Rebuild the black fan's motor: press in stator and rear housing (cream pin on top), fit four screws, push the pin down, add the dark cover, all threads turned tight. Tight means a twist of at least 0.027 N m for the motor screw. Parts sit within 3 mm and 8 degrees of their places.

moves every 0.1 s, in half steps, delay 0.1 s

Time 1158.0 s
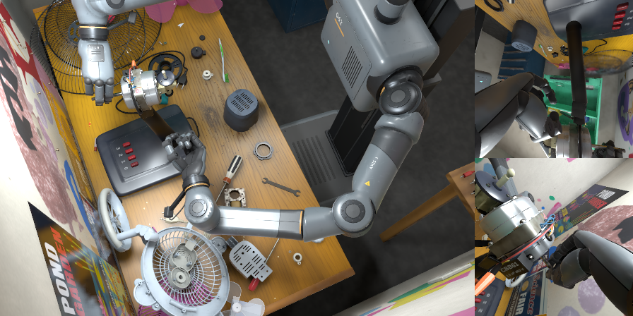C568 R433746385482594471522476406001t517536623i524554624m506553624r486543556e508727462 L473772370432473568456441433005t517469608i525439609m506456575r487460567e582757316

L531544491490472443500e545450476
L529544494491474441500
R502498501 L530544497491474441500
L529546499491474441500
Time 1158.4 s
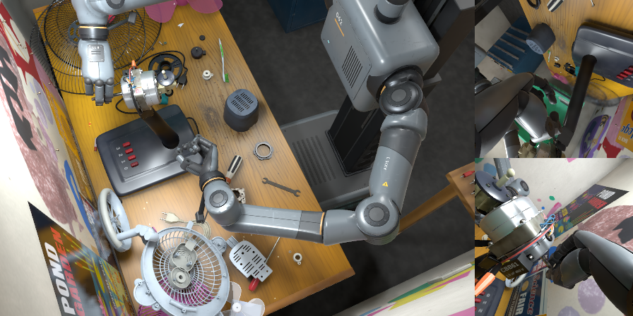C568 R433746385482594471522476406001t517536623i524554624m506553624r486543556e508727462 L479784368416511552448456426005t517469608i525439609m506456575r487460567e590747312

L526546499491474441500
L522548502491474441500
L521550504491474441500
L520552505492474439500
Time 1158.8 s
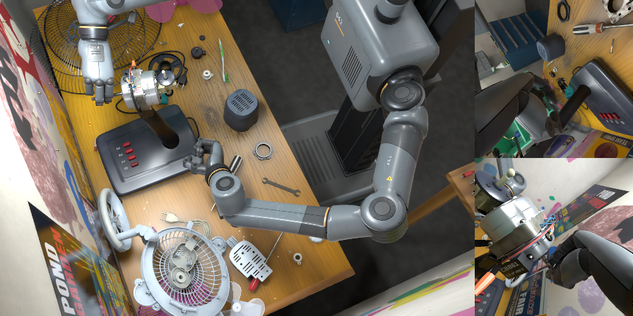C568 R433746385482594471522476406001t517536623i524554624m506553624r486543556e508728462 L484796367420550534449473418005t517469608i525439609m506456575r487460567e589739313

L518554504492472439500
L516556505491472441500
L513556506491474441500
L510558506492474439500e432488536
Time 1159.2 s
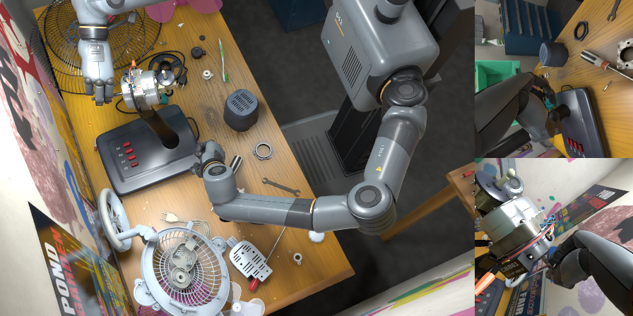C568 R433746385482594471522476406001t517536623i524554624m506553624r486543556e508728462 L488809367445582515458488410005t517469608i525439609m506456575r487460567e579734317

L508562507492474439500e427494542
L504564505492474439500
L502564504492474444500
L501566503494478452500
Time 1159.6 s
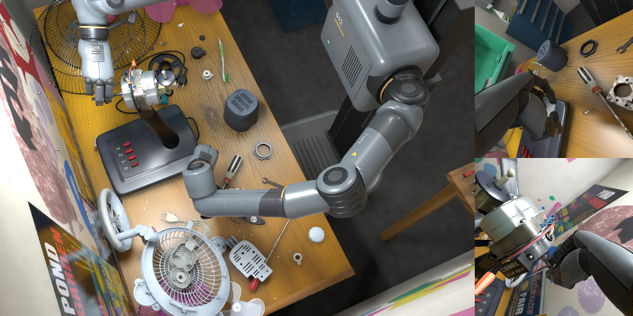C568 R433746385482594471522475406001t517536623i524554624m506553624r486543556e508728462 L490823368484599502473498404005t517469608i525439609m506456575r487460567e563736327

L499564502496484465500
L499558502499492483500
R503498499 L500544500
L500522500
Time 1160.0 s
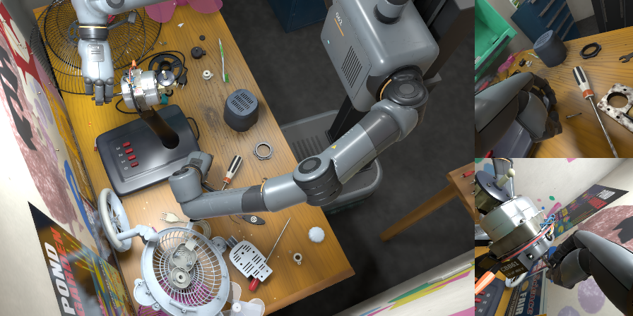C568 R433746385482594471522476406001t517536623i524554624m506553624r486543556e508728462 L491836368501600500480500402005t517469608i525439609m506456575r487460567e556746334

Rt503530485i499489495 L502504501499500502500
hold
hold
L500502500
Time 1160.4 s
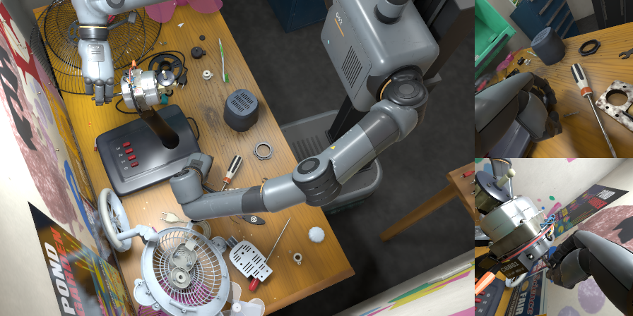C568 R433746385482594471522476406001t516536623i524554624m506553624r486543556e508728462 L491836368501600500480500402005t517469608i525439609m506456575r487460567e556746334

L500514500500498500500
L503528499500496500500
L503534499500496500500
L501532498500496500500
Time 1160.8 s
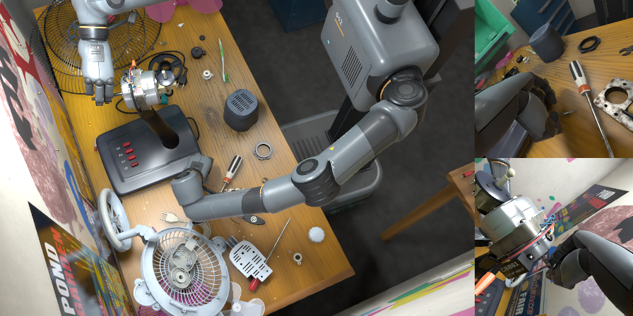C568 R433746385482594471522476406001t516536623i524553624m506553624r486543556e508728462 L491841368501600500482500402005t517469608i525439609m506456575r487460567e556749334

L500520500
L500506500
hold
hold
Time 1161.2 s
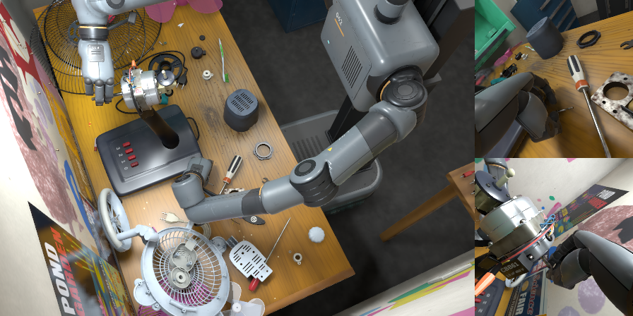C568 R433746385482594471522476406001t516536623i524553624m506553624r486543556e508728462 L491844368501600500483500401005t517469608i525439609m506456575r487460567e556751335

L502506497
L503514495
L505518496
L503516499
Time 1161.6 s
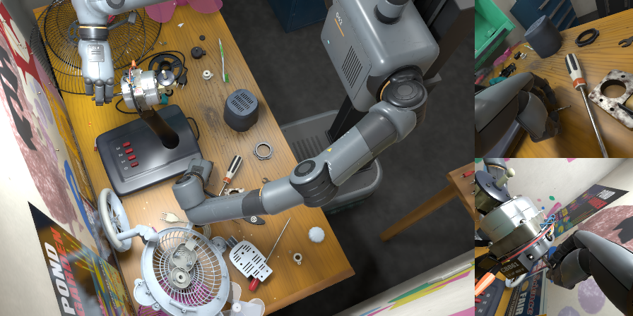C568 R433746385482594471522476406001t516536623i524553624m506553624r486543556e508728462 L491846367501600500483500401005t517469608i525439609m506456575r487460567e556753335

hold
hold
hold
L503510499
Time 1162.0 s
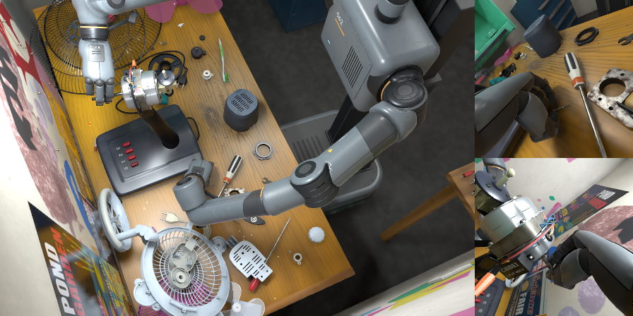C568 R433746385482594471522475406001t516536623i524553624m506553624r486543556e508728462 L491846367500600501483501401005t517469608i525439609m506456575r487460567e556753335

L503506499
L502494501
Rt505530486 L501482503
L500470504498502499500
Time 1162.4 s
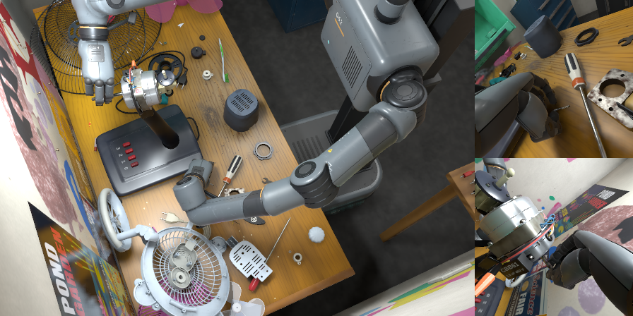C568 R433746385483594471522475406001t516536623i524553624m506553624r486543556e508728462 L491845368501600500483500401005t517469608i525439609m506456575r487460567e556752335

L500472504
L499484502
hold
hold
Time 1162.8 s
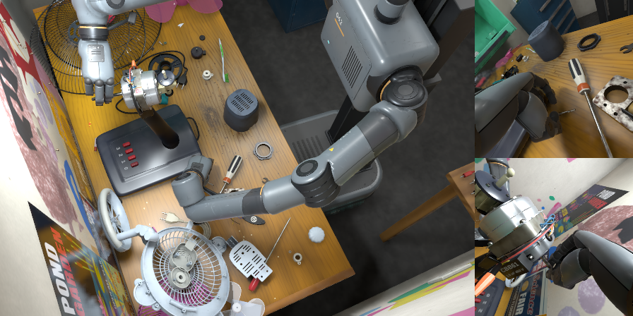C568 R433746385482594471522475406001t517536623i524553624m506553624r486543556e508728462 L491841368501600500483500402005t517469608i525439609m506456575r487460567e556749334

hold
L500514500
L500526500
L500520500
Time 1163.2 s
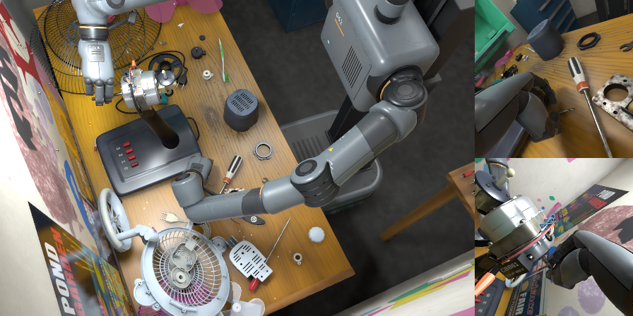C568 R433746385482594471522476406001t517536623i524553624m506553624r486543556e508728462 L491844368501600500482500402005t517469608i525439609m506456575r487460567e556752335

L500506500
hold
hold
L502504497
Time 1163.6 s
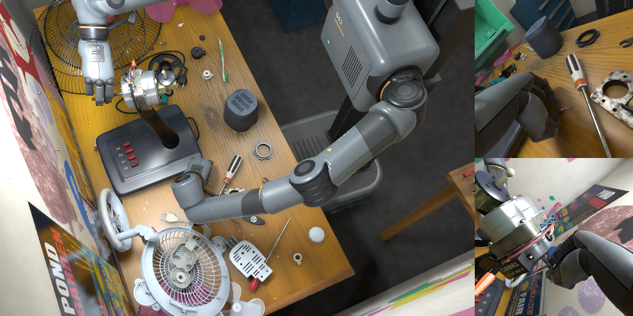C568 R433746385482594471522476406001t517536623i524553624m506553624r486543556e508728462 L491845368501600500482500402005t517469608i525439609m506456575r487460567e556752335

L501508494500502500500
L500508496
L500506500
hold
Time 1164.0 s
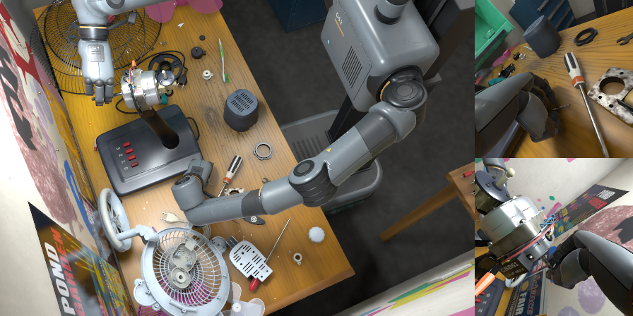C568 R433746385482594471522476406001t517536623i524554624m506553624r486543556e508728462 L491846367501600500482500402005t517469608i525439609m506456575r487460567e556753336

hold
L503498499498496499500
L505494496498494499500
hold
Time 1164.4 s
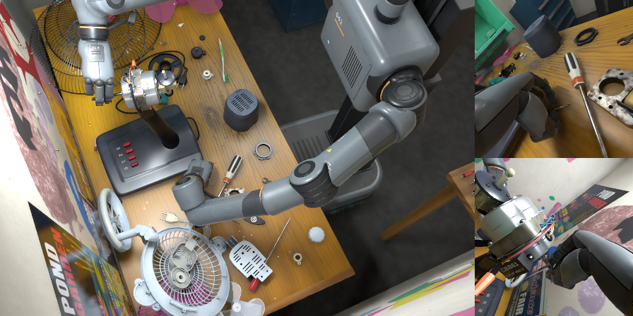C568 R433746385482594471522475406001t517536623i524553624m506553624r486543556e508728462 L491846367501600500484500401005t517469608i525439609m506456575r487460567e556753335

hold
L502504501
L502508501
hold
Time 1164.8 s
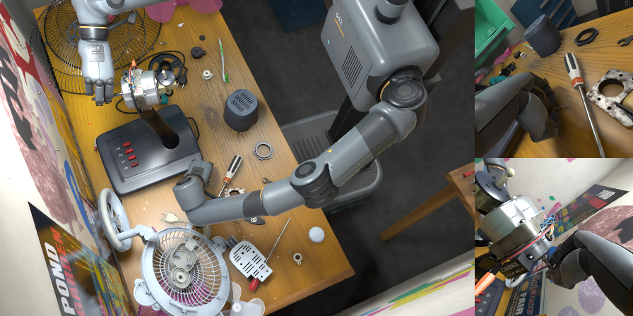C568 R433746385482594471522476406001t517536623i524554624m506553624r486543556e508728462 L492846367501600500484500401005t517469608i525439609m506456575r487460567e557753335

hold
Lt500495500i500505500
L503504499
Li500505500
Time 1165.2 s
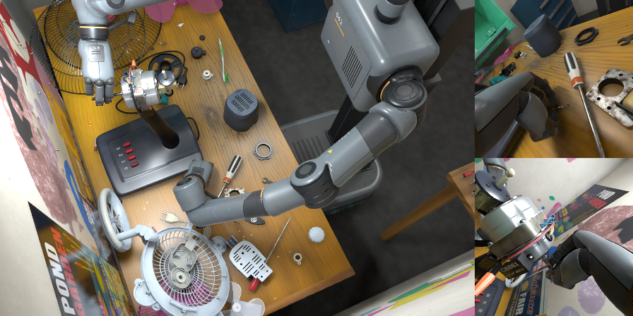C568 R433746385482594471522475406001t517536623i524553624m506553624r486543556e508728462 L492846367500600500484500401000t517465608i525442609m506456575r487460567e557753335

Lt500497500i500505500
Lt500497500i500505500
Lt500497500i500505500
Lt500496500
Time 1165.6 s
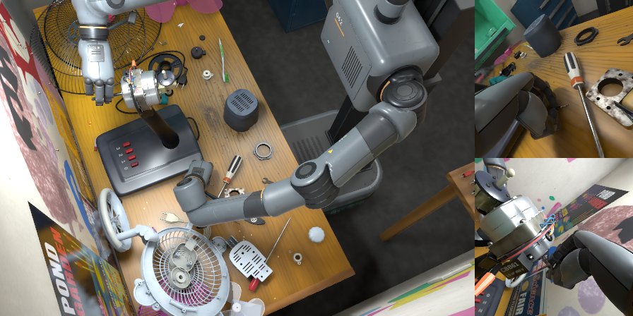C568 R433746385482594471522476406001t517536623i524553624m506553624r486543556e508728462 L492846367500600500484500401000t517462608i524448609m506456575r487460567e557753334

Lt500496500
Lt500498498i500503498
Lt501498498m500500497r500500498
Lr500500497
Lm500500497r500500497
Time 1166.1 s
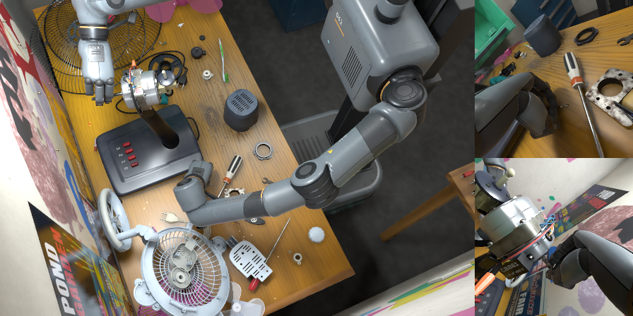C568 R433746385482594471522475406001t517536623i524553624m506553624r486543556e508728462 L492847367500600500484500401000t517461607i524450609m506456572r487460565e557753335

Lm500500497r500500498
L501498498r500499498
L501496498m500500498
L500492500
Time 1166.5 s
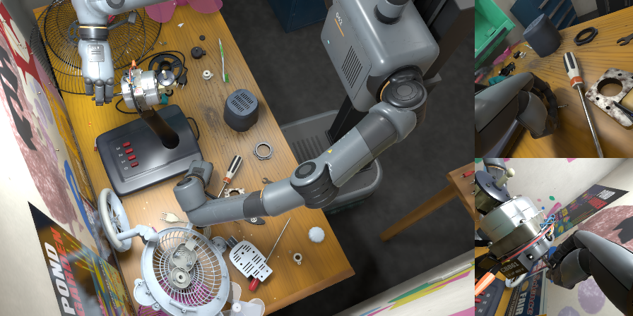C568 R433746385482594471522475406001t517536623i524553624m506553624r486543556e508728462 L492847366501600500484500401000t517461607i524450608m506456569r487459562e557753335

L502486501
L501480498
L501478498
L502472497t500498499i500502499
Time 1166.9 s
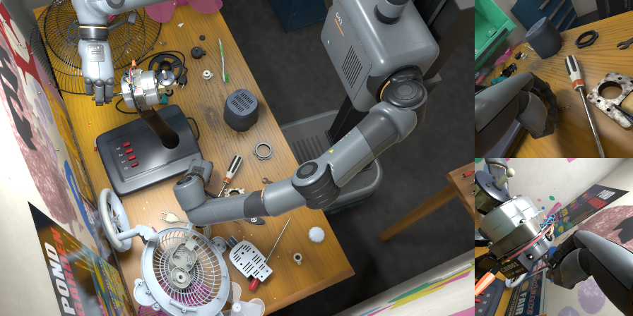C568 R433746385482594471522476406001t517536623i524553624m506553624r486543556e508728462 L492843366501600499484500401000t517461607i524450608m506456569r487459562e557750334

L503462495
L501464494
L501482498
hold
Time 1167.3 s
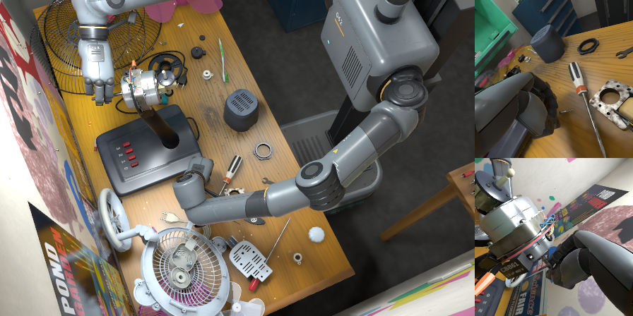C568 R433746385482594471522475406001t517536623i524553624m506553624r486543556e508728462 L492837365501600499484500401000t517461607i524450608m506456569r487459562e558746332

hold
Li500501499
hold
L502502501t500499499
L500512504500502500500t500501500i500498500m500500501r500500501e492500509
L498522508500504500500t500506500i501493501m500500504r500501503e487514513
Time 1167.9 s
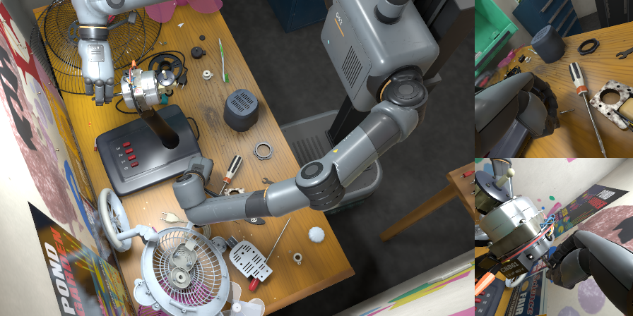C568 R433746385482594471522476406001t517536623i524554624m506553624r486543556e508728462 L492837366501600500484500401000t517461607i524449608m506456569r487459562e558747333

L497528510500504500500t500508500i501490500m500500505r500501505e489522514
L498528511500504500500i501492500m500500504
L499516506
Lm500500501
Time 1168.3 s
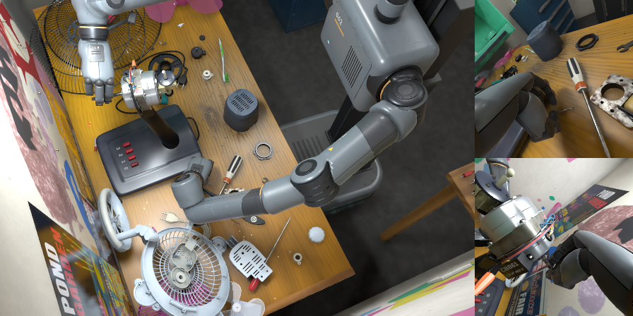C568 R433746385482594471522476406001t517536623i524553624m506553624r486543556e508728462 L491843368501600500481500402004t517468607i525439608m506456574r487460567e556751335

hold
hold
L500502500500490500500
L500502500500478500500
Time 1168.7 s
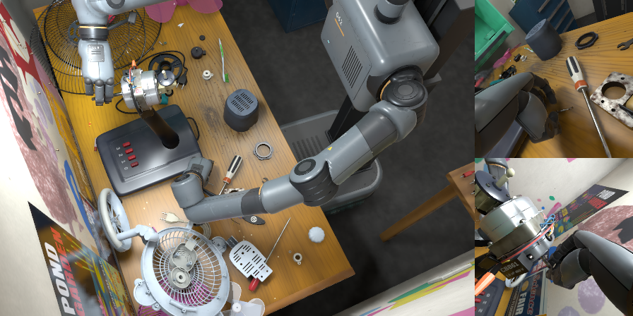C568 R433746385482594471522475406001t517536623i524554624m506553624r486543556e508728462 L491843368501600500482500402005t517469607i525439609m506456575r487460567e556751335

L503502499500472500500
L502502501500472500500
L500504500500472500500
L500504500502472501500
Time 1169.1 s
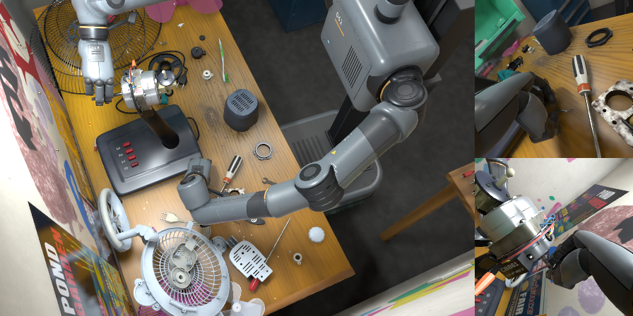C568 R433746385482594471522476406001t517536623i524553624m506553624r486543556e508728462 L491844368501600499502499400005t517469607i525439609m506456575r487460567e560749331

L500502500502482501500
hold
hold
hold
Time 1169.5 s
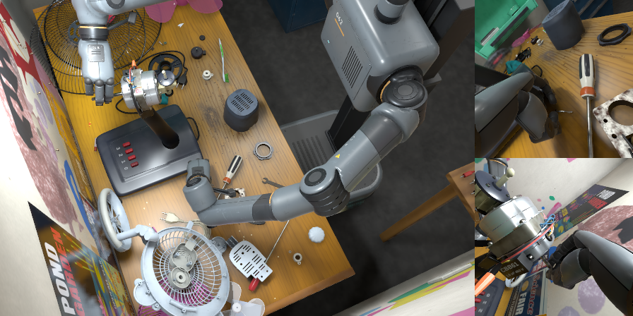C568 R433746385482594471522475406001t517536623i524553624m506553624r486543556e508728462 L491845368501600500513500401005t517469607i525439609m506456575r487460567e561749329

L503504499499502502500
L503510499499504502500
L503514499
L503520499
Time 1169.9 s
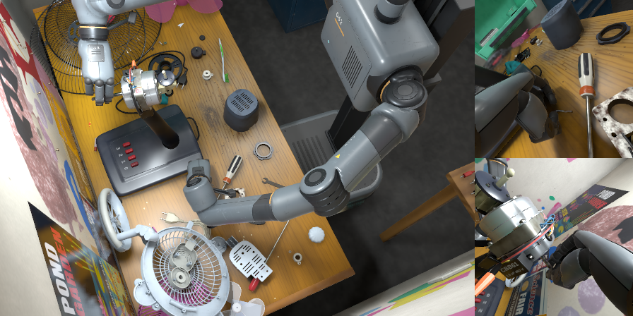C568 R433746385482594471522476406001t517536623i524553624m506553624r486543556e508728462 L491845368500600500511500401005t517469607i525439609m506456574r487460567e561750329

L502518501
hold
Lm500499502
L501500503498500499500
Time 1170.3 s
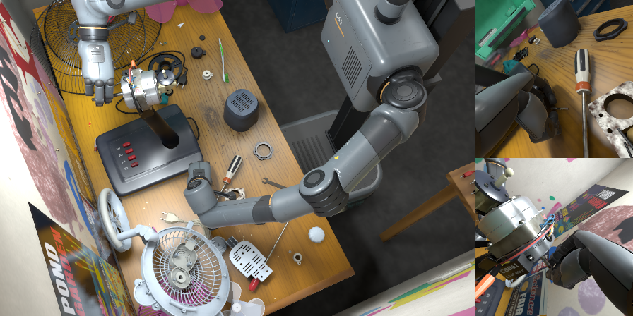C568 R433746385482594471522476406001t517536623i524553624m506553624r486543556e508728462 L491848367500600500511500401005t517469607i525439609m506457574r487460567e561751330

hold
L499502502m500499501
L499504502m500499501
Lt501499501
